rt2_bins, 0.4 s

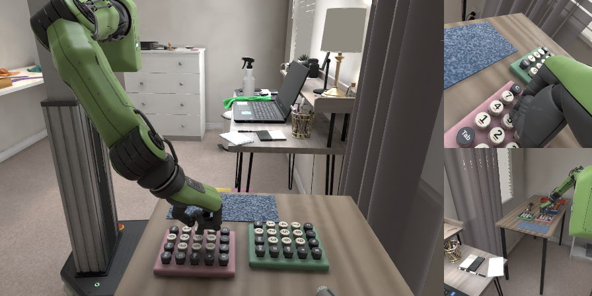R 332 -621 50, -2 9 -100, 97 22 0, 0, tips 21 44 80, 17 47 124, 6 43 75, -10 40 67. Base. Camera 336 -1140 434, 7 93 -37, 100 -7 1

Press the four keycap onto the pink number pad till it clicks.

0 127 146 125 136 130 132 255 128 128 128 128 128 128 128 128 128 128 128 128 128 128 128
